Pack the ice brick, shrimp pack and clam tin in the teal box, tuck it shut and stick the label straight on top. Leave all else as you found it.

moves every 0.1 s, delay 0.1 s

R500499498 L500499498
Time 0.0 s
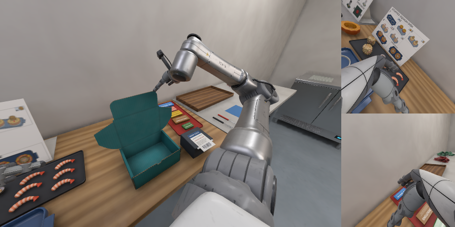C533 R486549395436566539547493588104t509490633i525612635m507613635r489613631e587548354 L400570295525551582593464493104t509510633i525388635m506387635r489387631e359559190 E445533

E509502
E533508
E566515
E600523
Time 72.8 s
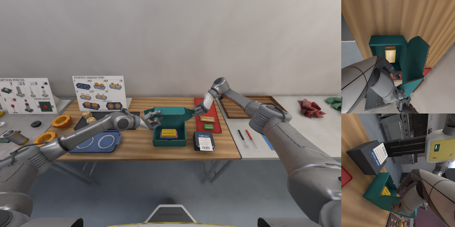C546 R537634383430570515479500402017t515527634i517574635m507547580r489543571e593583320 L482625368580490559482402508018t515474634i517426635m507453579r489457571e372602287 E500546

L496499494497500500500t501496500
L491498490494500501500
L485496484491499501500
L481494483488499501500
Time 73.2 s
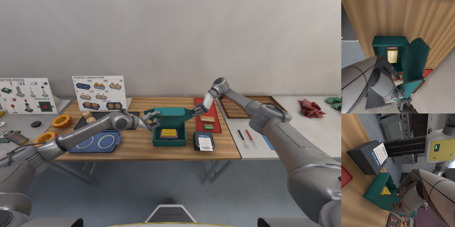C546 R537634383430570515479500402017t515527634i517574635m507547580r489543571e592583320 L481625366580494559483402513017t515472634i517426635m507453579r489457571e370600286 E500546

L479494485486499501500t500498499
L477494492484499501500
L476494499482498500500
L475493504480498500500t500499500
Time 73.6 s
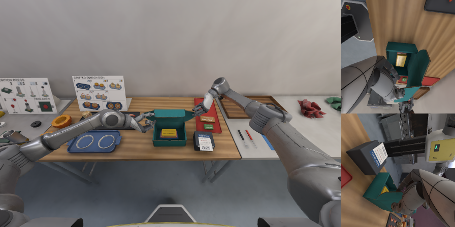C546 R537634383430570515479500402017t515527634i517574635m507547580r489543571e593584320 L472624361579507561484406531016t515472634i517426635m507453579r489457571e364593284 E500546

L474493507480499501500t500501500
L474492507480499501500t500502500
L474493507480498501500
L475493507481498501500
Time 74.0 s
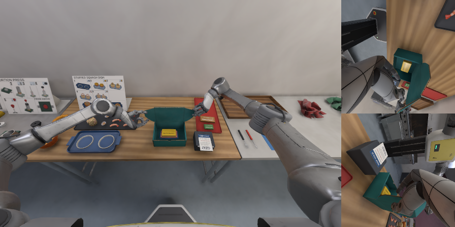C546 R537634383430570515479500402017t515527634i517574635m507547580r489543571e593583320 L460622363577526558484419557016t515472634i517426635m507453579r489457571e362586285 E500546

L475493507480498501500t500501501
L476494508480498501500
L479495510480498501500
L486499513480498502500
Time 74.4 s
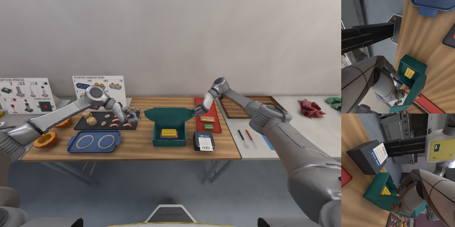C546 R537634383430570515479500402017t515527634i517574635m507547580r489543571e593583320 L450621366575543550483439577018t515473634i517426635m507453579r489457571e363581290 E500546

L494503517480498502500
R501499498500500501500 L500505519480498501500
L503507520480498501500
L505508520481498502500
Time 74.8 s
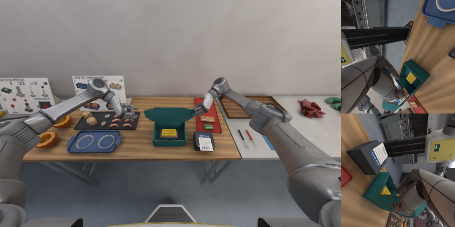C546 R537634383430570515479500402017t515527634i517574635m507547580r489543571e593584320 L445622372573557538482463591018t515473634i517426635m507453580r489457571e371580300 E500546

L506508518482498502500
L509509514485499502500
L514511509489499501500
L517513505492499501500
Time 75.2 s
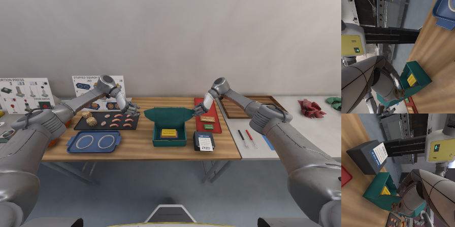C546 R537634382430570515479500402017t515527634i517574635m507547580r489543571e593584319 L447627379572566522481488597018t515473634i517426635m507453580r489457571e385580313 E500546

L518513503494499501500
L516511502495499501500
L512508501496499501500
L507505500
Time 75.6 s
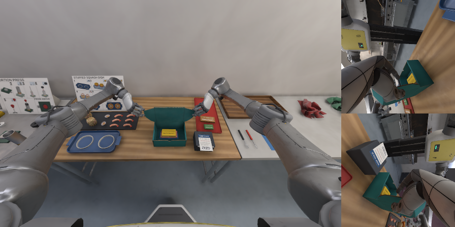C546 R537634382430570515479500402017t515527634i517574635m507547580r489543571e593584319 L454632381571569516480498598018t515473634i517426635m507453580r489457571e396583318 E500546

hold
hold
hold
hold
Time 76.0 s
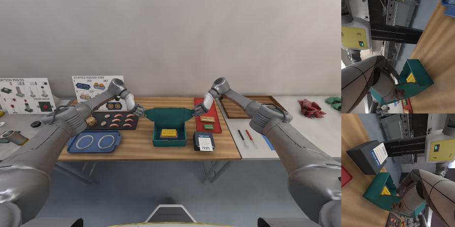C546 R537634382430570515479500402017t515527634i517574635m507547580r489543571e593584319 L455634382570570515479500598018t515473634i517426635m507453580r489457571e398584319 E500546

Rt500502500i499499500 Lt500497500
Rt501505500i500496500 L500499499t501494500i499504500
R499499497t501505500i500495500 L499499499t501494500
R498499496t501505500i500495500 Lt501495500i500504500
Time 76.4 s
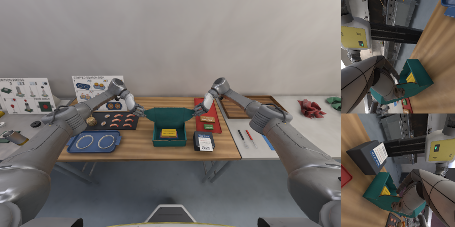C546 R537634382430570515479500402013t515530634i517572635m507547580r489543571e593584319 L455634382570570515479500598013t515469635i516427635m507453579r489457571e398584319 E500546

Rt501504500i500495500 L499498498t501495500i501505500
R500499497t500503500i500495500 Lt501495500
Rt500503500i500495500 Lt501495500i500505500
Rt501504500i501495500 L500499498t501495500i500505500
